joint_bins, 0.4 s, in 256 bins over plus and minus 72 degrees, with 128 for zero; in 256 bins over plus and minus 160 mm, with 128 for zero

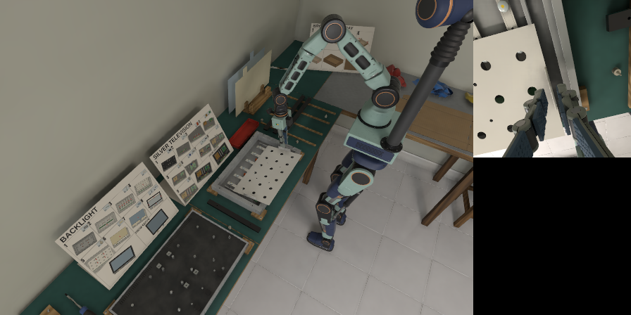R joints -10 46 17 113 -13 35 35, 376 181 82, -21 0 -98, 1 -100 0, 17. Torso joints 445. Base. Camera 8 1225 1226, 35 -55 -76, -84 -54 0

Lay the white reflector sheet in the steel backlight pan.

126 133 126 129 127 121 129 31 128 128 128 128
